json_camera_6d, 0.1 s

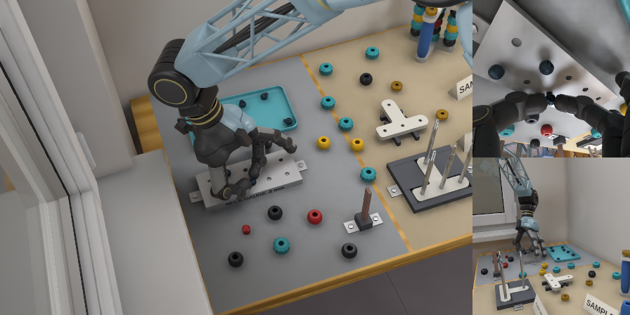R 28 43 1124, 43 63 64, 53 -75 39, 7, tips 0 -17 158, 30 94 177, 0 14 161, -30 95 176. Base. Camera 1715, -8 -62 -78
{"arm": {"position": [0.028, 0.043, 1.124], "rotation": [-0.731, -0.178, 0.659, 0.533, -0.752, 0.388], "gripper": 0.007, "thumb": [0.000, -0.017, 0.158], "index": [0.030, 0.094, 0.177], "middle": [0.000, 0.014, 0.161], "ring": [-0.030, 0.095, 0.176]}, "base": [0.000, 0.000, 0.000]}

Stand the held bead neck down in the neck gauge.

{"arm": {"position": [0.027, 0.042, 1.125], "rotation": [-0.693, -0.124, 0.710, 0.531, -0.754, 0.387], "gripper": 0.000, "thumb": [0.000, -0.010, 0.153], "index": [0.030, 0.094, 0.177], "middle": [0.000, 0.001, 0.153], "ring": [-0.030, 0.095, 0.176]}, "base": [0.000, 0.000, 0.000]}
